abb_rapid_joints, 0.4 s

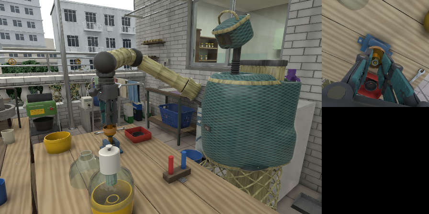R joints 122 27 73 99 118 85 44, 700 0 146, 0 0 -100, 39 -92 0, 22. Torso joints 425. Camera 776 768 390, -36 -90 -25, -93 37 0
MoveAbsJ [122.5,27.2,73.2,99.2,118.3,85.0,43.6], vmax, fine, tool0;
g_MoveTo 22.2;
Set_torso [425.5];

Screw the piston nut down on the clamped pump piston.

MoveAbsJ [117.3,28.2,80.0,99.2,114.3,89.6,-4.1], vmax, fine, tool0;
